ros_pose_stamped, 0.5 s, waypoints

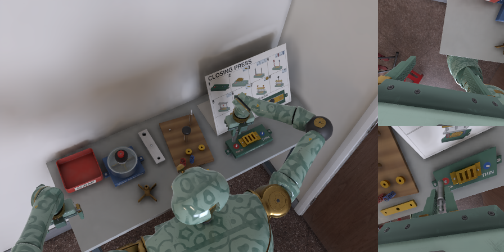R 467 -352 127, 1 1 -100, -8 -100 -1, 17. L 335 399 231, 0 0 -100, 0 -100 0, 110. Base. Camera -220 235 1559, 47 -25 -85, -42 -91 3
right_pose: {position: {x: 0.4667, y: -0.3519, z: 0.1268}, orientation: {x: -0.999, y: 0.042, z: -0.004, w: 0.006}}
right_gripper: {position: 0.0172}
left_pose: {position: {x: 0.3346, y: 0.3989, z: 0.2314}, orientation: {x: -1.000, y: 0.000, z: -0.002, w: 0.001}}
left_gripper: {position: 0.1100}
base: {forward: 0.0000, left: 0.0000, turn_left: 0.000}

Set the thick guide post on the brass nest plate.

right_pose: {position: {x: 0.4531, y: -0.3636, z: 0.1140}, orientation: {x: -0.999, y: 0.040, z: -0.001, w: 0.005}}
right_gripper: {position: 0.0000}
left_pose: {position: {x: 0.3348, y: 0.3991, z: 0.2312}, orientation: {x: -1.000, y: 0.000, z: -0.001, w: 0.000}}
base: {forward: 0.0000, left: 0.0001, turn_left: 0.000}
